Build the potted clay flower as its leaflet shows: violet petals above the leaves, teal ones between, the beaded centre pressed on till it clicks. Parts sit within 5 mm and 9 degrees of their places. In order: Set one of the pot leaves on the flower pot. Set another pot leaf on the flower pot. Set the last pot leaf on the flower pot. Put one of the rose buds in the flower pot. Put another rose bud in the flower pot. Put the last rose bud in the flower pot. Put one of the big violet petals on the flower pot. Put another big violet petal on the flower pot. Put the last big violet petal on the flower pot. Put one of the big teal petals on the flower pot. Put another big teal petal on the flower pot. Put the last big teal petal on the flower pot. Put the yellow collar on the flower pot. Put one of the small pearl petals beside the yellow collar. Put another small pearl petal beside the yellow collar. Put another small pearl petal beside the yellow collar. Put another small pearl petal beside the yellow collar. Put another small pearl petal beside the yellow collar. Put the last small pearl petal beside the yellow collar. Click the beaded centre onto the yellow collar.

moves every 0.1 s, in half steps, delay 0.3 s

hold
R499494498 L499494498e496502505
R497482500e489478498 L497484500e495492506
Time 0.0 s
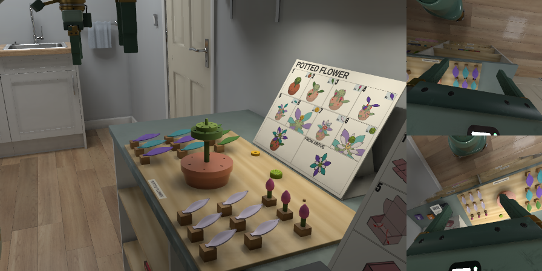C519 R469516414500600500475500597110e465476343 L417534511500600499474501597110e347468496

R497474500e484468499 L497476500e497478502
R497480500e489474498 L499480498e501476502
R502494499 L502492499
hold
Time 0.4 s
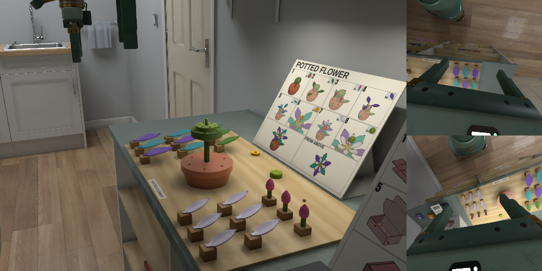C519 R469513414500600499475500597110e464472343 L417531511500600499474501597110e346466497

hold
hold
hold
hold
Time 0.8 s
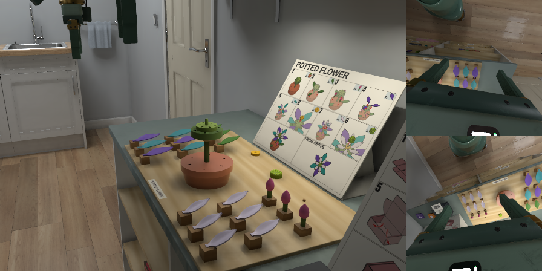C519 R469512414499600499475500597110e463471343 L417531511500600499474501597110e347465497

R498500501
R495500504504504502500
R490500507506506505500e499498496
R488498511510510507500e498496491
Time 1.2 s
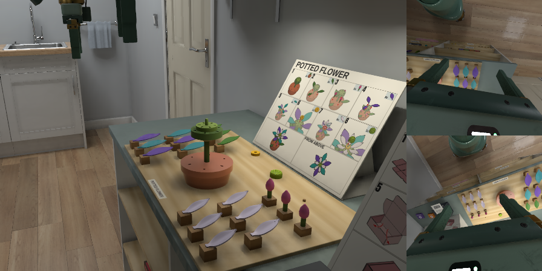C519 R469512413500600500475500597110e463471343 L417531511500600499474501597110e346465497

R486498515513512510500e500498490
R482496519516516515500e500500487
R475494524519520518500e501500484
R470490527521524522500e501500482
